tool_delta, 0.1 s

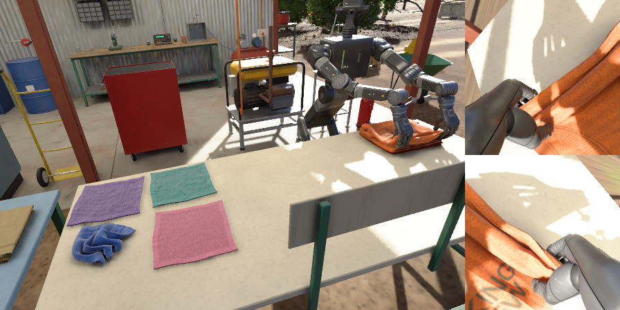R 771 655 1234, -11 96 26, 35 28 -89, 21, tips 16 30 124, 21 65 126, 4 67 126, -13 67 122, -28 80 111. L 1005 656 1299, -5 96 28, -16 -29 95, 20, tips 16 -31 124, 21 -65 126, 3 -68 126, -13 -65 123, -29 -70 111. Base. Camera 1516, -3 48 88, 100 6 0

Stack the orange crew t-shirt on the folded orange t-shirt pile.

R500503499498500500529t499483500i500515498m500511498r500510499l500499499 L500497499503500500530t499518500i500486498m501490498r501490499l502492499 B500500500
